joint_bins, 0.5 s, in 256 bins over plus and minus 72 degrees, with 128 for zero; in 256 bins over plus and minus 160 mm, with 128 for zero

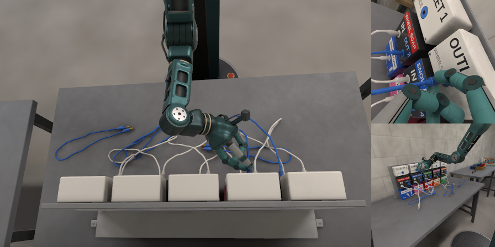R joints 4 30 71 61 -99 14, 635 157 1056, 64 63 -45, 76 -60 24, 21, tips 0 29 106, 9 5 151, -14 8 153. Torso joints 805. Base. Camera 769 67 1799, -33 -10 -94, 1 99 -11

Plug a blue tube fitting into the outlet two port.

128 132 121 128 129 126 10 128 128 128 135 132 131 120 132 131 128 128 128 128
